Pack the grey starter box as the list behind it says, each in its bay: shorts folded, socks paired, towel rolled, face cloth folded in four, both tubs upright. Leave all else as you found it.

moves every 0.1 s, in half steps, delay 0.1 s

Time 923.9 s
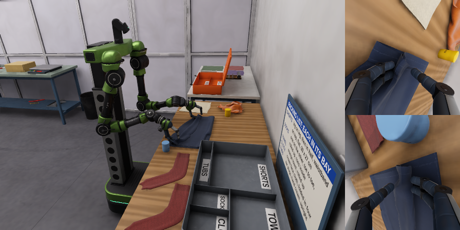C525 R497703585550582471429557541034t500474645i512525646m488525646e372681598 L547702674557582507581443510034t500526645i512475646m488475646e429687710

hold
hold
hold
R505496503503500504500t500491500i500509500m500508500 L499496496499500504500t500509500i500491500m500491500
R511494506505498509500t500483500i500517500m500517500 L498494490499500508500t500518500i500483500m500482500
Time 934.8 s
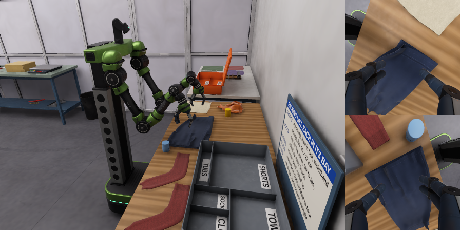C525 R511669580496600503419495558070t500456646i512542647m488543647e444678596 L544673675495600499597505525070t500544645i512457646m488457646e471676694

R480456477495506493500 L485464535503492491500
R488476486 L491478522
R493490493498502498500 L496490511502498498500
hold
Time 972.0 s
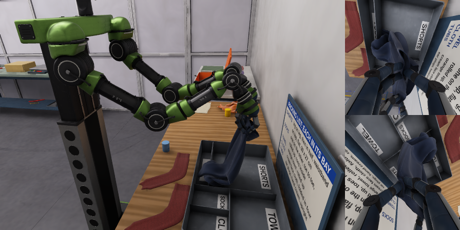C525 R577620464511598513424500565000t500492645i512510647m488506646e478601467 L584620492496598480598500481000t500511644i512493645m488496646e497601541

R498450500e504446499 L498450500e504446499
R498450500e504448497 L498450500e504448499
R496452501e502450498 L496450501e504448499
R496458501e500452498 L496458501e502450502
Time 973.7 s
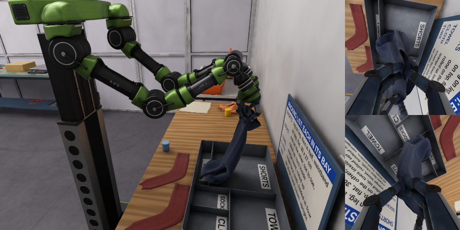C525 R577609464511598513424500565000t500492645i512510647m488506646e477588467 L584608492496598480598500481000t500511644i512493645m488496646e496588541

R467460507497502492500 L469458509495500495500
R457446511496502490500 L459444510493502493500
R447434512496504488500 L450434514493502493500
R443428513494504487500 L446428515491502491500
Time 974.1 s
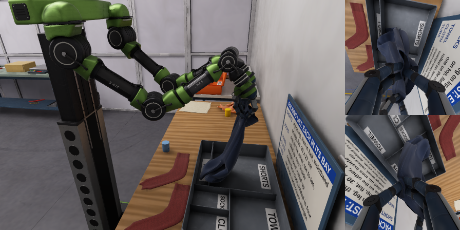C525 R572602465516598512425505566000t500492645i512510647m488506646e474592468 L579601494499597476598496481000t500511644i512493645m488496646e493592542

R441426513494504487500 L444426515491502491500
R441426513494502487500 L444424515491502491500
R441426513494502487500 L442424515491502491500
R438428516494504487500 L438426516491502491500
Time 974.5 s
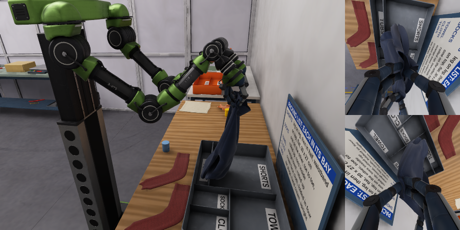C525 R562588468525596508427514567000t500492646i512510647m488506646e471595471 L570588496505595471597489480000t500511644i512493645m488496646e491595543

R432432517494504487500 L432430517491504491500
R428436517492504487500 L428434517491506491500
R426440518492504487500 L426438520491506491500
R426442518492504487500 L426440520491506491500
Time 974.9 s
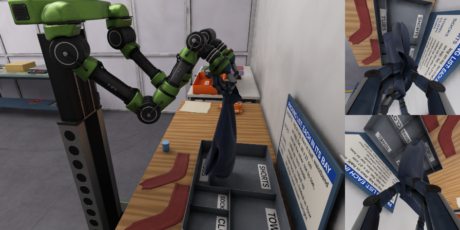C525 R551577471534594503431523568000t500492646i512510647m488506646e468598475 L558577499510593465596482479000t500511644i512493645m488496646e489597544

R430446517492504487500 L430444517491504493500
R436452516492504489500 L438450516491504493500
R449460512495502491500 L449460512493504495500
R461470508495502495500 L461468510495504497500
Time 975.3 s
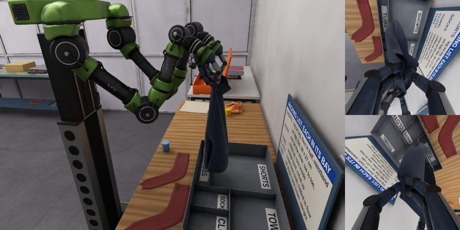C525 R539567474542591498434532568000t500492646i512510647m488506646e466599479 L547567502514590459594475478000t500511644i512493645m488496646e488599545

R476482504 L477480506498502498500
L488490502
hold
R496498499500500500500
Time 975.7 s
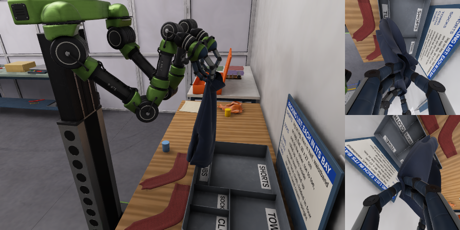C525 R536564474543590496435534568000t500492646i512510647m488506646e466599481 L543564503515589458594474477000t500511644i512493645m488496646e488598545

hold
L496496501
hold
hold
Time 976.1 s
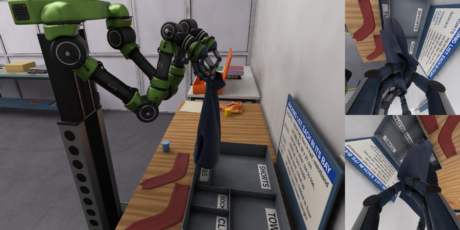C525 R536564474543590497435534568000t500492646i512510647m488506646e466599481 L543564503514590458594474477000t500511644i512493645m488496646e488598544

hold
hold
hold
hold
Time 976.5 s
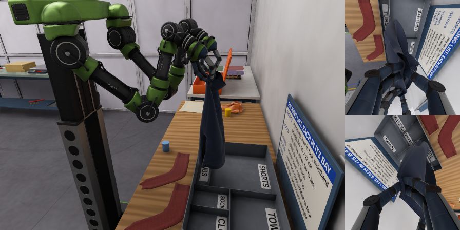C525 R536564474543590497435534568000t500492646i512510647m488506646e466599481 L543564503514590458594474477000t500511644i512493645m488496646e488598544

hold
hold
hold
hold
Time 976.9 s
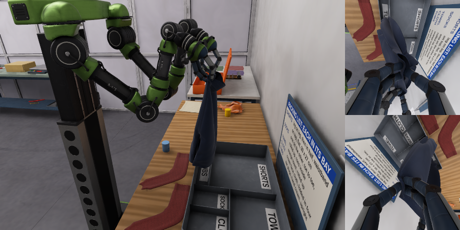C525 R536564474543590497435534568000t500492646i512510647m488506646e466599481 L543564503514590458594474477000t500511644i512493645m488496646e488598544

hold
hold
hold
hold
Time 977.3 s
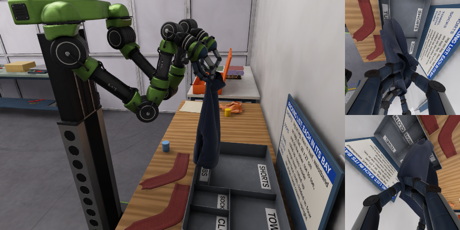C525 R536564474543590497435534568000t500492646i512510647m488506646e466599481 L543564503514590458594474477000t500511644i512493645m488496646e488598544

hold
hold
hold
hold
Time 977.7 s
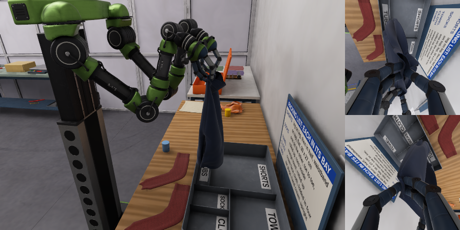C525 R536564474543590497435534568000t500492646i512510647m488506646e466599481 L543564503514590458594474477000t500511644i512493645m488496646e488598544

hold
hold
hold
hold
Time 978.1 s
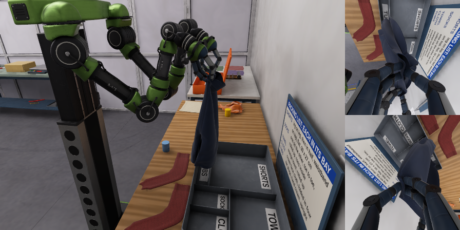C525 R536564474543590497435534568000t500492646i512510647m488506646e466599481 L543564503514590458594474477000t500511644i512493645m488496646e488598544

hold
hold
hold
hold
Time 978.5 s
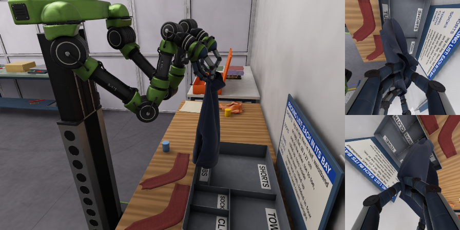C525 R536564474543590497435534568000t500492646i512510647m488506646e466599481 L543564503514590458594474477000t500511644i512493645m488496646e488598544

hold
hold
hold
hold
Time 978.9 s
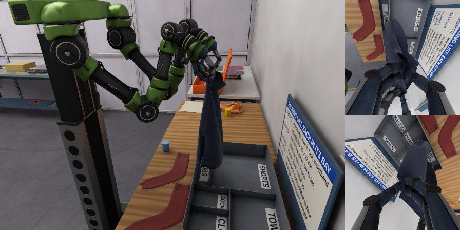C525 R536564474543590497435534568000t500492646i512510647m488506646e466599481 L543564503514590458594474477000t500511644i512493645m488496646e488598544

hold
hold
hold
hold
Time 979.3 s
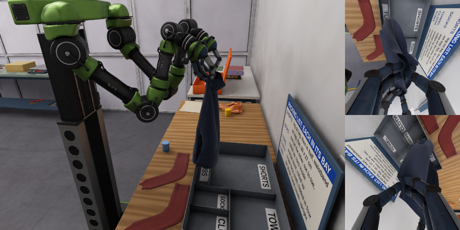C525 R536564474543590497435534568000t500492646i512510647m488506646e466599481 L543564503514590458594474477000t500511644i512493645m488496646e488598544

hold
hold
hold
hold
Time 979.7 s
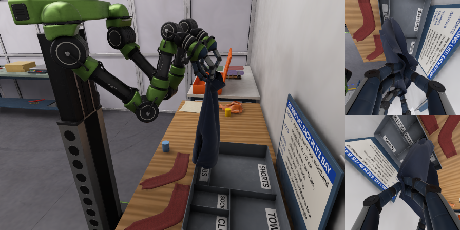C525 R536564474543590497435534568000t500492646i512510647m488506646e466599481 L543564503514590458594474477000t500511644i512493645m488496646e488598544

hold
hold
hold
hold
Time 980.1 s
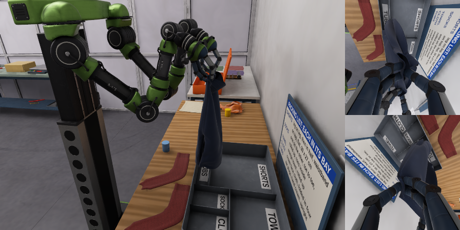C525 R536564474543590497435534568000t500492646i512510647m488506646e466599481 L543564503514590458594474477000t500511644i512493645m488496646e488598544

hold
B499501500
B495505500
B490510500
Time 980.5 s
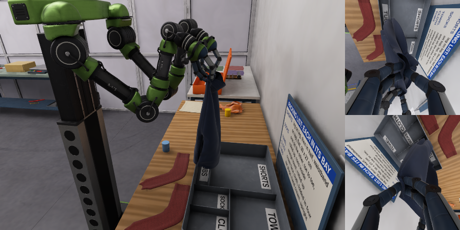C525 R536564474543590497435534568000t500492646i512510647m488506646e465599482 L543564503514590458594474477000t500511644i512493645m488496646e487598545

B485514500
B481519501
R493496509 B476524501
B472528501
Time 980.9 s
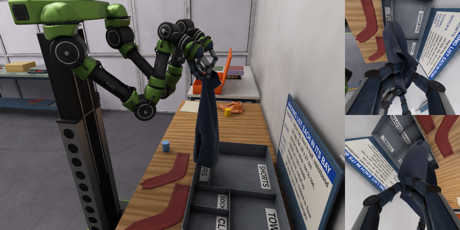C525 R530564483543590497435534568000t500492646i512510647m488506646e459599492 L537564511515590458594474477000t500511644i512493645m488496646e481598555

B468531501
B464535501
B460538501
B458541501
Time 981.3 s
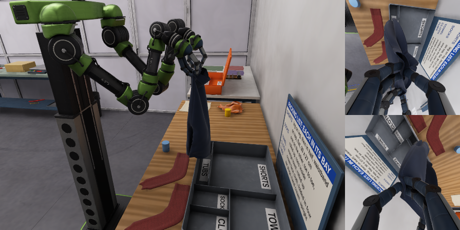C525 R520565501543590497435534568000t500492646i512510647m488506646e448599510 L527565529515590458594474478000t500511644i512493645m488496646e469598574

B455544501
B453546501
B451547502
B450549502
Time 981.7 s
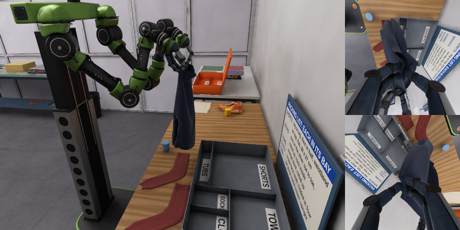C525 R504564525544590497435534568000t500492646i512510647m488506646e433599534 L511564554515590458594474478000t500511644i512493645m488496646e454598598

B449550501
B449550501
B449550502
B449550502
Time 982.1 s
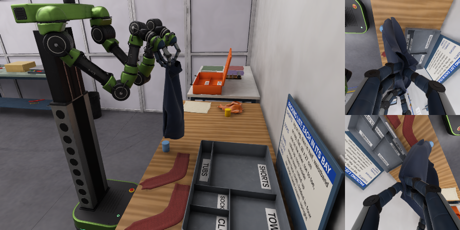C525 R488564553544590497434534567000t500492646i512510647m488506646e416599561 L495564581515590458594474478000t500511644i512493645m488496646e437598626

B450549501
B452547501
B454545501
B456543501
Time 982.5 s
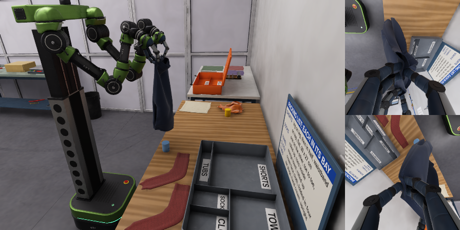C525 R471564579544590497434534567000t500492646i512510647m488506646e400599587 L478564608515589458594474479000t500511644i512493645m488496646e421598651

B458540501
B462537501
B465534501
B469530501
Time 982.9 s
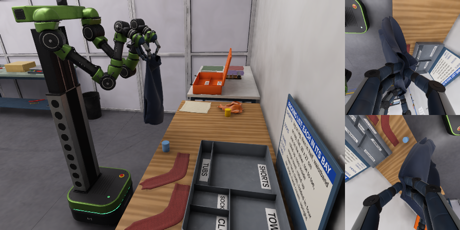C525 R458564600544590497434534567000t500492646i512510647m488506646e387599607 L465564629515589458594474479000t500511644i512493645m488496646e407598671

B473526501
B478522501
B482517501
B487513500
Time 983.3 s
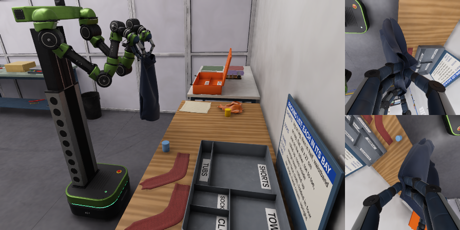C525 R450564614544590497434534567000t500492646i512510647m488506646e379599619 L456564642515589458594474479000t500511644i512493645m488496646e400598683

B492508500
hold
hold
hold
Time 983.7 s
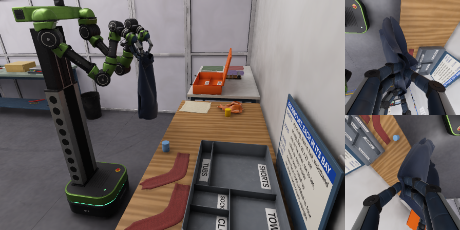C525 R447564617544590497434534567000t500492646i512510647m488506646e378599621 L454564646515589458594474480000t500511644i512493645m488496646e398598686

hold
hold
hold
hold
